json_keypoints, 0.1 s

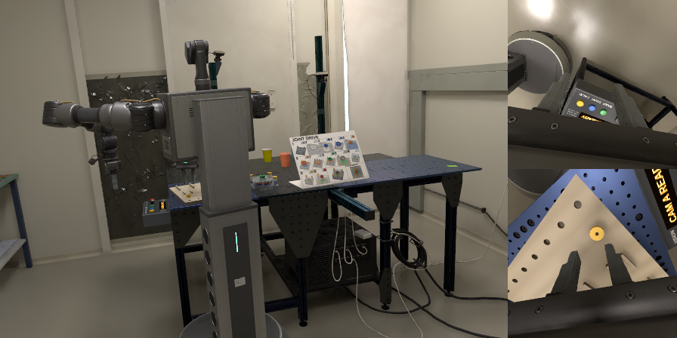R 429 -8 99, 0 -1 -100, 57 82 -1, 36. L 406 364 147, -1 -1 -100, 100 0 -1, 60. Base. Camera -1589 568 574, 89 -42 -20, -44 -90 -7
{"right": {"points": [429.6, -6.9, 218.9, 413.3, -30.6, 99.1, 445.2, 15.1, 98.7]}, "left": {"points": [407.6, 365.9, 267.3, 446.2, 364.3, 146.9, 366.6, 364.2, 147.8]}, "base": [0.0, 0.0, 0.000]}

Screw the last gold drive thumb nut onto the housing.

{"right": {"points": [429.8, 3.5, 202.8, 414.3, -20.1, 82.9, 443.8, 27.2, 82.7]}, "left": {"points": [407.8, 365.2, 267.7, 446.3, 363.6, 147.3, 366.8, 363.5, 148.1]}}
